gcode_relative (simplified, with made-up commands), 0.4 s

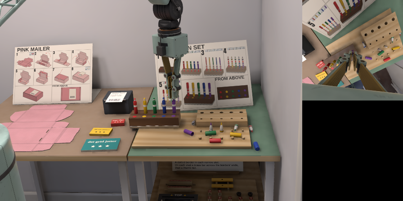R 748 -462 926, -2 1 -100, -62 -78 1, 6. Base. Camera -761 -641 1519, 91 16 -38, 14 -99 -9

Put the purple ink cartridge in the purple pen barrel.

G91 G1 X0.2 Y-0.1 Z-9.1 A0.0 B0.0 C0.0 S0.0
